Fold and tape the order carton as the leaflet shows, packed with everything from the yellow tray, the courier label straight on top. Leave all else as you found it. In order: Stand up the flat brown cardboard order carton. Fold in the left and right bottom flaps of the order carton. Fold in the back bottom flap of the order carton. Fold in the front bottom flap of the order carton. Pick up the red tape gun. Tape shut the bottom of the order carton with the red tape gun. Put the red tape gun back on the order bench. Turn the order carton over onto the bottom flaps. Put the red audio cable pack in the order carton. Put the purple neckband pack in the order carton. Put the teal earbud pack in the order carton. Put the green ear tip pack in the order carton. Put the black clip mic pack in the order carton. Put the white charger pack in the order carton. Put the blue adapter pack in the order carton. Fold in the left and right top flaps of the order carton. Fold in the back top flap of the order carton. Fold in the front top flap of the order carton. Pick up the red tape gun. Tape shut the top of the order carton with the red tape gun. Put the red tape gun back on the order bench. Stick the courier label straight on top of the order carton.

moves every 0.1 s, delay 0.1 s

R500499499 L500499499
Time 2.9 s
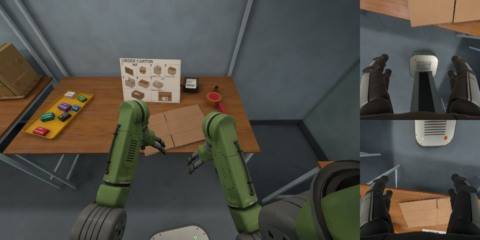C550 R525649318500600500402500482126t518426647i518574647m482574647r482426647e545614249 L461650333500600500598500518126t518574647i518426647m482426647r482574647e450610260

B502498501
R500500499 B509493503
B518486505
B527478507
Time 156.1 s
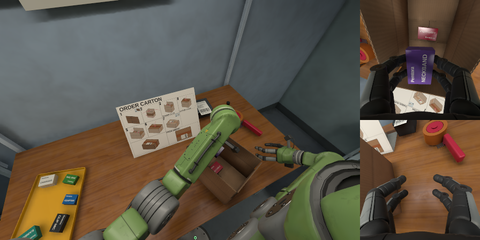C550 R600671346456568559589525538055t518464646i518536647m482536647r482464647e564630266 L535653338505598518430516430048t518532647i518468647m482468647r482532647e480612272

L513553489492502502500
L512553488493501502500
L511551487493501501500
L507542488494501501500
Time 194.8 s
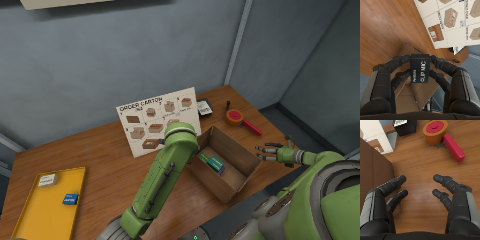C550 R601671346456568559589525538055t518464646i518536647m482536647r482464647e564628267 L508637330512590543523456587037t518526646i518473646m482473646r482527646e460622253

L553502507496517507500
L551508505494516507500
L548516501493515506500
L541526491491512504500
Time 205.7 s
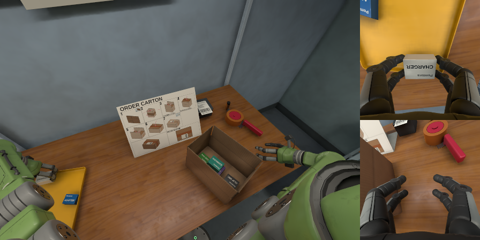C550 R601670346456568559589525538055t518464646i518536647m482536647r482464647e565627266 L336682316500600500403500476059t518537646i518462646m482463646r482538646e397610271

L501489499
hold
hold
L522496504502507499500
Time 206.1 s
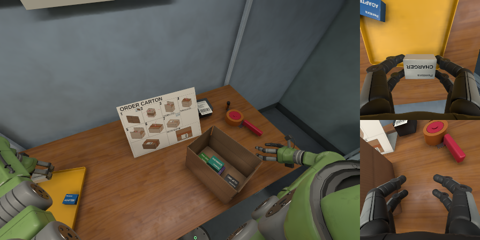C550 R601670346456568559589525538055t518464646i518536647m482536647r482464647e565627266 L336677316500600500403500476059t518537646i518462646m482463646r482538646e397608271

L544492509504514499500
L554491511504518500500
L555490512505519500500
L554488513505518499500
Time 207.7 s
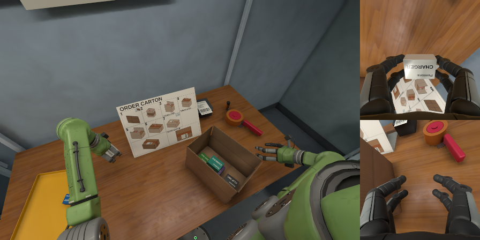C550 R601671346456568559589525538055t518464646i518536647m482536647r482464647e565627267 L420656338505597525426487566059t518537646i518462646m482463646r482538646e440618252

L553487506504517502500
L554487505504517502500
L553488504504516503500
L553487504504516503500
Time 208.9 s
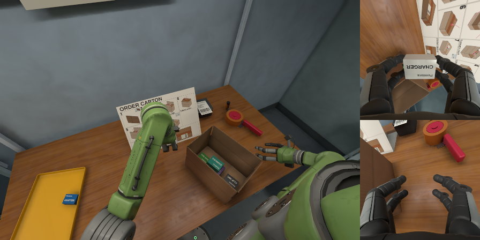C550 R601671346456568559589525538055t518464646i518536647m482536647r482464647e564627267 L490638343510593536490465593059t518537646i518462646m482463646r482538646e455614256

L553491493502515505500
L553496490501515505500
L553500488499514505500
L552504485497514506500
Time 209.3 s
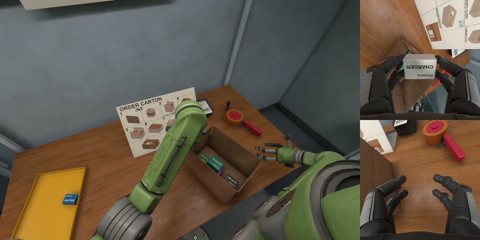C550 R601671346456568559589525538055t518464646i518536647m482536647r482464647e564627266 L513635340510593535514464592059t518537646i518462646m482463646r482538646e464611261

L551507483496515506500
L550509483495515505500
L549513482495516505500
L544521481494515504500
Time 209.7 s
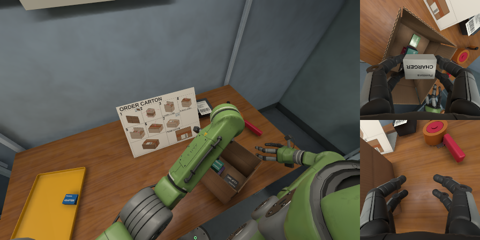C550 R601671346456568559589525538055t518464646i518536647m482536647r482464647e564627266 L538640332507596526540474588059t518537646i518462646m482463646r482538646e480605267

L537530480493514502500
L528539479492513501500
L520545479492512501500
L517548479492511501500
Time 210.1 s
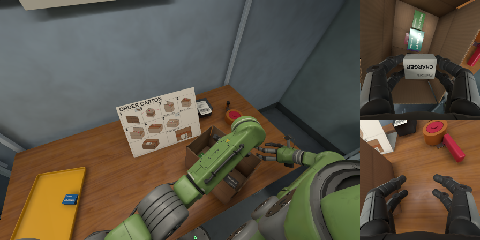C550 R601671346456568559589525538055t518464646i518536647m482536647r482464647e564627266 L551654324507599515556484581059t518537646i518462646m482463646r482538646e486605268

L516548481493511502500
L512549484494510503500
L508549487495509504500
L504541491496506503500
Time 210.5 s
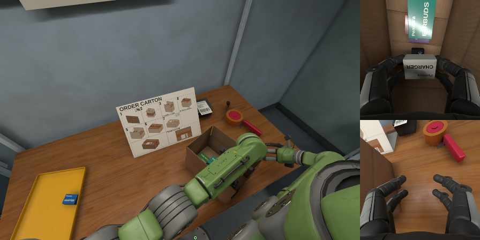C550 R601671346456568559589525538055t518464646i518536647m482536647r482464647e564627266 L558677316502600502570497571059t518537646i518462646m482463646r482538646e494609269

L501528494498503502500
L498514497
L498504499500500500500
hold
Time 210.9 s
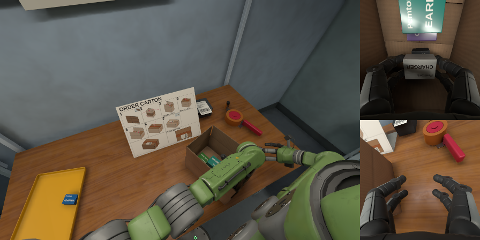C550 R600671346456568559589525538055t518464646i518536647m482536647r482464647e564627266 L558685314500600500572500569059t518537646i518462646m482463646r482538646e496610270

hold
L499500499
hold
L498500498
hold
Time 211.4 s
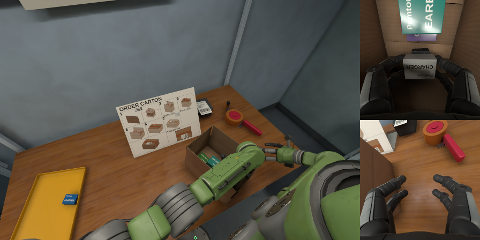C550 R601671346456568559589525538055t518464646i518536647m482536647r482464647e564627266 L558685315500600500572500569059t518537646i518462646m482463646r482538646e496610270

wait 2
L498501499t500497500i500505500m500505500r500495500
Lt500501500i500501500m500501500r500500501
L499496498i500499500m500499500r500501500
L498488500t500501500i500498500m500498500r500501500
L494471506504495498500t500502500i500498500m500498500r500502500e492503496
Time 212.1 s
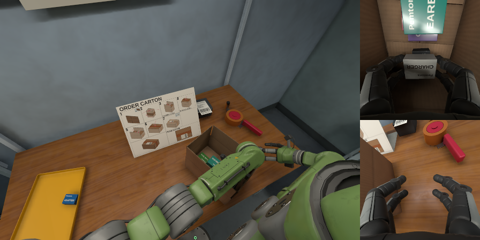C550 R601671346456568559589525538055t518464646i518536647m482536647r482464647e564627266 L558684314500600500572500569062t518538646i518461646m482461647r482539647e495610270

L489455512507490497500t500503500i500497500m500497500r500502500e485503493
L486449514509489497500t500506500i500494500m500494500r500505500
L486448515509491497500i500496500m500495500
L487449515509493497500
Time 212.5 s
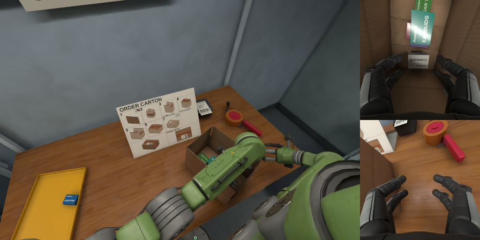C550 R601671346456568559589525538055t518464646i518536647m482536647r482464647e564627266 L554667320504599511562489577071t518543647i518456646m482457647r482543647e490612268

L488448515508493497500
L483451512508491497500
L477457508507488496500
L471468505506485495500
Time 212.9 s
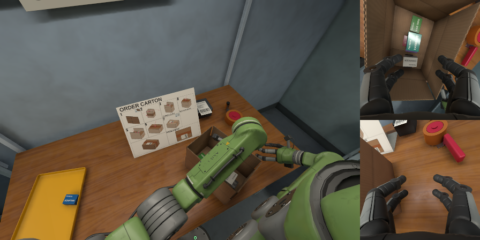C550 R601672346456568559589525538055t518464646i518536647m482536647r482464647e564627266 L547645327507597524551476582074t518545647i518455646m482455647r482545647e485608266

L468479503505484494500t500497500i500503500m500503500r500497500
L467487502505483493500t500491500i500505500m500509500r500492500
L466491502504483492500t500495500i500505500m500505500r500495500
L465494504503483492500t500495500i500505500m500505500r500495500
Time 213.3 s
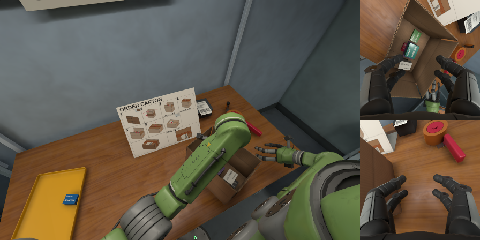C550 R601671346456568559589525538055t518464646i518536647m482536647r482464647e564627266 L534637329510594533527465590065t518539647i518458646m482460647r482540647e477610262

L464496505502483492500t500496500i500505500m500504500r500495500
L463497505501483492500i500505500m500504500
L462499505500484492500t500497499i500505499m500505499r500495499
L462502505499484492500t500499500i500502500m500501500r500499500
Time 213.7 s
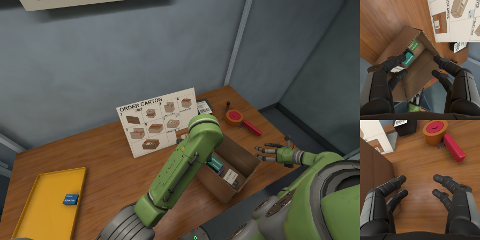C550 R601671346456568559589525538055t518464646i518536647m482536647r482464647e564627267 L519635331513591539499461592055t518535647i518464646m482465647r482535647e466613257

L463506504498483492500
L465509503497483493500
L466511502496483494500
L467514502495482495500
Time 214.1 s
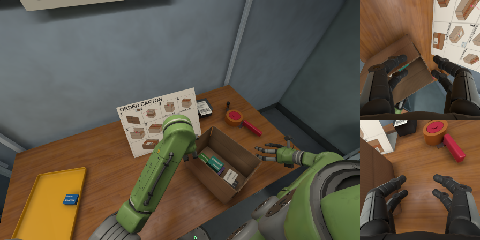C550 R601671346456568559589525538055t518464646i518536647m482536647r482464647e564627267 L503638334514591539472466590053t518534647i518465646m482465647r482535647e458616252

L468515501494482495500
L469516500494483496500
L470516500494483497500
L470516500494482497500
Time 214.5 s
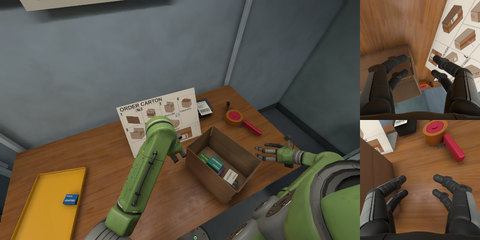C550 R601671346456568559589525538055t518464646i518536647m482536647r482464647e564627267 L490645334511593534447477581053t518534647i518465646m482465647r482535647e453617249

L470516501494482497500
L470516500494482497500e495503499
L472514500495483498500e496503499
L482508500497490499500e498501499
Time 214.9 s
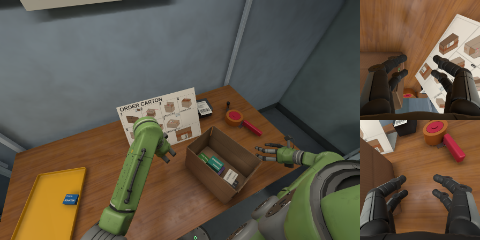C550 R601671346456568559589525538055t518464646i518536647m482536647r482464647e564627267 L477652335508596528426487566053t518534647i518465646m482465647r482535647e450617248

Le500500500
hold
hold
hold
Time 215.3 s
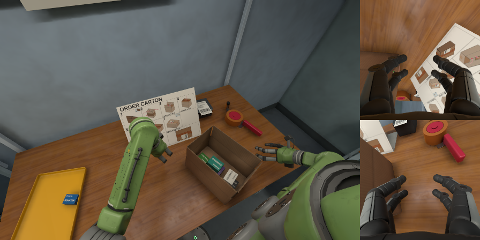C550 R601671346456568559589525538055t518464646i518536647m482536647r482464647e564627267 L474654335507596526422489562053t518534647i518465646m482465647r482535647e450618248

hold
L499499499
L499498499
hold
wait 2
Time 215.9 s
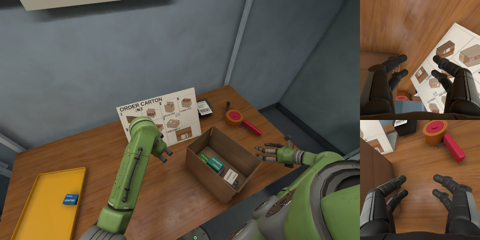C550 R601671346456568559589525538055t518464646i518536647m482536647r482464647e564627267 L474653335507596526422488562053t518534647i518465646m482465647r482535647e450618248

L487505500498492499500
L474510501496484498500
L468510501495482498500
L468509501495482498500
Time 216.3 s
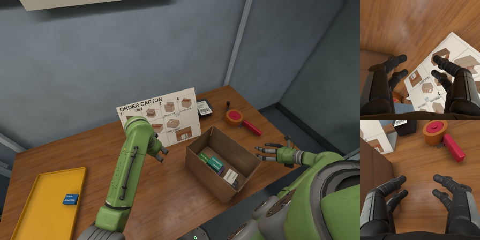C550 R601671346456568559589525538055t518464646i518536647m482536647r482464647e564627267 L467656336505597523414492550053t518534647i518465646m482465647r482535647e449617249

L468509502496482498500
L468509501496482498500
L468508500496481499500
L468508501496481499500
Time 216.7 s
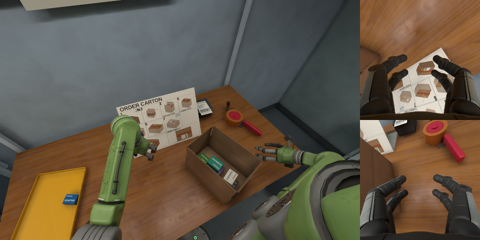C550 R601671346456568559589525538055t518464646i518536647m482536647r482464647e565627267 L454660336503598517403498525053t518534647i518465646m482465647r482535647e447617250

L468509501496482499500
L468510499496482499500
L467510498496482499500
L467511497496481499500
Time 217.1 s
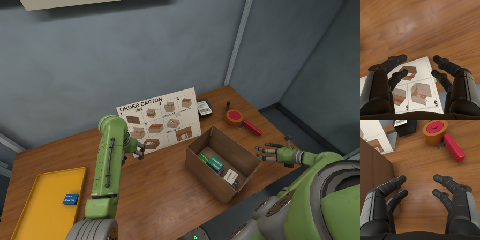C550 R601671346456568559589525538055t518464646i518536647m482536647r482464647e565627267 L440664337500599511400501497053t518534647i518465646m482465647r482535647e445616253

L468510496496481499500
L468510494496482500500
L467510493497482500500
L466509492497482500500
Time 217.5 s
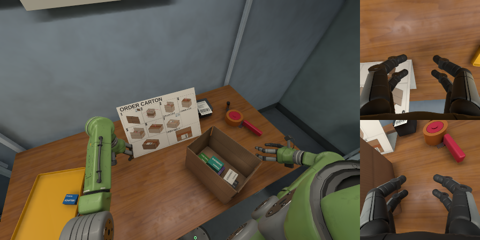C550 R601671346456568559589525538055t518464646i518536647m482536647r482464647e565627266 L426669335500600505405501470053t518534647i518465646m482465647r482535647e442615256

L466508490497481500500
L467507487497481500500
L466506485497481500500
L466504484497482500500
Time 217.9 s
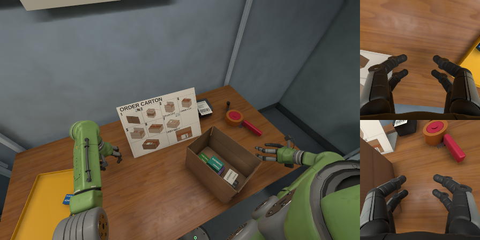C550 R601671346456568559589525538055t518464646i518536647m482536647r482464647e565627266 L411673330500600500417500444053t518534647i518465646m482465647r482535647e438615258

L467503481498482500500
L467502479498481501500
L468502476499481501500
L468501474499482500500
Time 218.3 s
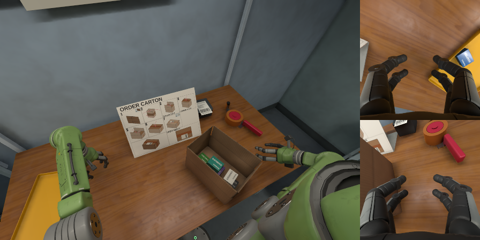C550 R601671346456568559589525538055t518464646i518536647m482536647r482464647e565627266 L397674322500600497436498423053t518534647i518465646m482465647r482535647e434614257

L469501471500481500500e494503491
L470500470500481501500
L472500468500481501500
L474500466500481501500
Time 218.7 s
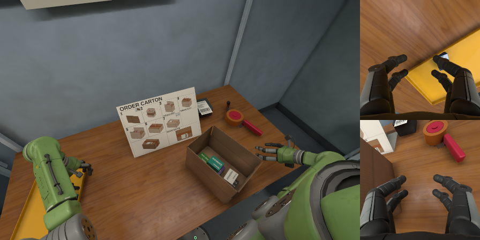C550 R601670346456568559589525538055t518464646i518536647m482536647r482464647e565627267 L384674310501600497460498408053t518534647i518465646m482465647r482535647e432614253

L476500464501482501500
L478501463502482501500
L482502467501484501500
L488501474501488502500
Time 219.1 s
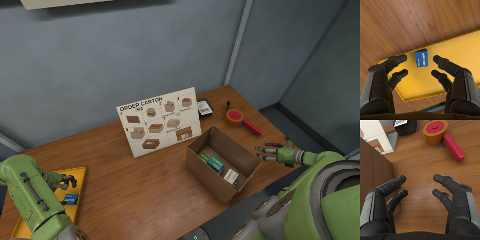C550 R601670346456568559589525538055t518464646i518536647m482536647r482464647e565627267 L374675295501600500487500401053t518534647i518465646m482465647r482535647e432614247

L494500485500493501500
L498500494
hold
hold
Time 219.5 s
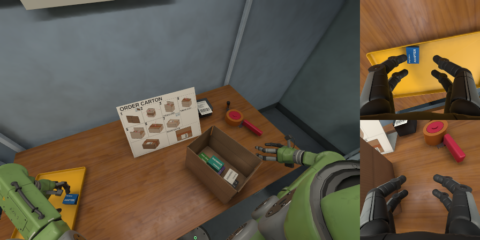C550 R601670346456568559589525538055t518464646i518536647m482536647r482464647e565627267 L371675290500600500496500400053t518534647i518465646m482465647r482535647e433614245

hold
hold
L500515509
L500531518
L499535514
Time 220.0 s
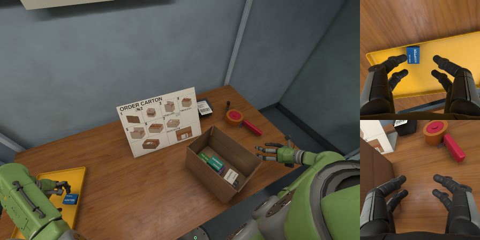C550 R601670346456568559589525538055t518464646i518536647m482536647r482464647e565627267 L371677291500600500496500400053t518534647i518465646m482465647r482535647e432615245

L499530505
L500519498
L500509494
L500504487
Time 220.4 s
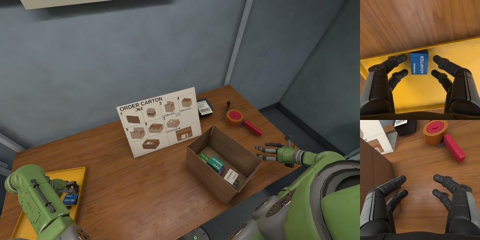C550 R601670346456568559589525538055t518464646i518536647m482536647r482464647e565627266 L371690295500600499496499400053t518534647i518465646m482465647r482535647e431620247

L500504483
L500504487
L500504495
L499502499
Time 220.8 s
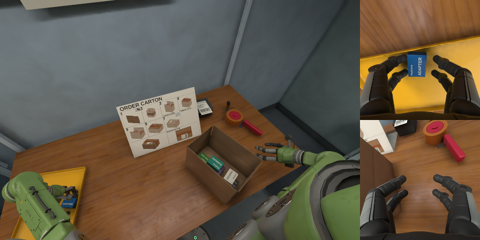C550 R601670346456568559589525538055t518464646i518536647m482536647r482464647e565627267 L371692290500600500496500400053t518534647i518465646m482465647r482535647e433621245

hold
hold
Lt500497500i500503500m500503500r500497500
Lt500492500i500508500m500508500r500491500
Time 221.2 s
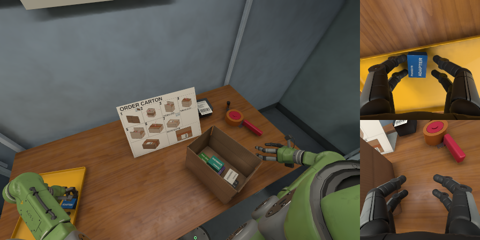C550 R601670346456568559589525538055t518464646i518536647m482536647r482464647e565627267 L371692289500600500496500400052t518533647i518466646m482466647r482534647e433621245

Lt500488500i500512500m500512500r500488500
Lt500493500i500508500m500508500r500493500
Lt500497499i500505499m500505499r500494499
Lt500494498i500510497m500510497r500490497
L500499499
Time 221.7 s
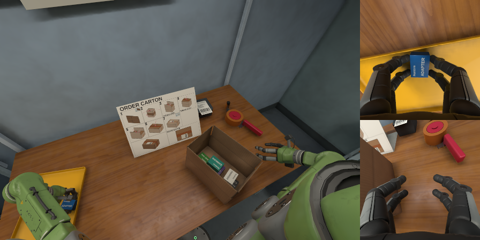C550 R601670346456568559589525538055t518464646i518536647m482536647r482464647e565627267 L371692290500600500496500400037t518526647i518473647m482473647r482526647e433621245

L500495499m500509498
L500490500i500508498m500508498
L500488500
L500486500
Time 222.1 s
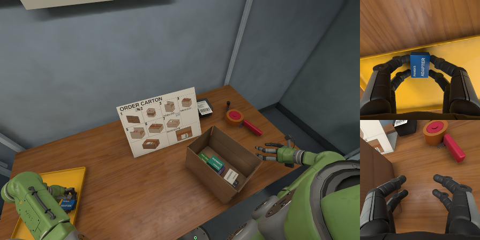C550 R601670346456568559589525538055t518464646i518536647m482536647r482464647e565627267 L371690290500600500496500400036t518526647i518474646m482474646r482526647e433620245

L500474500
L500464499
L500473499
L500490499
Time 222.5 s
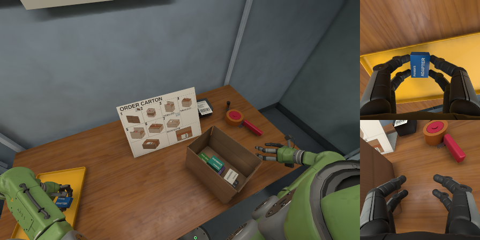C550 R601670346456568559589525538055t518464646i518536647m482536647r482464647e565627267 L371678290500600500496500400036t518526647i518474646m482474646r482526647e433615244

Le500506500
hold
L500500499
L502499502
